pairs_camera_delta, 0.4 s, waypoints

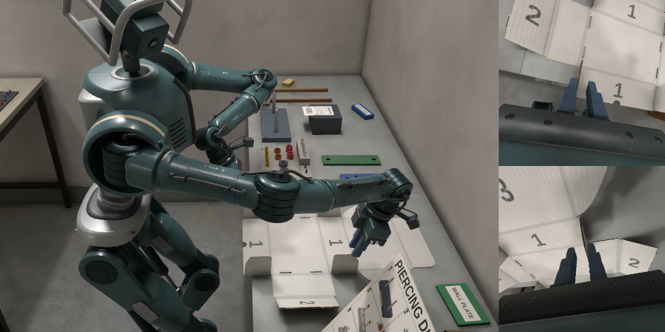R 262 202 1154, -28 76 58, 2 61 -79, 19. L -1 80 1340, 53 74 41, 3 47 -88, 16. Base. Camera 889, 0 -84 -55

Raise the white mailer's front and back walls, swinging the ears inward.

R: position x=+6 y=+41 z=+25 rotation rx=+0.4 ry=-0.4 rz=+0.1 grip=-7 | L: position x=+6 y=+28 z=+22 rotation rx=-1.5 ry=+3.0 rz=-6.3 grip=-3 | base forward=+0 left=+0 turn_left=+0.0
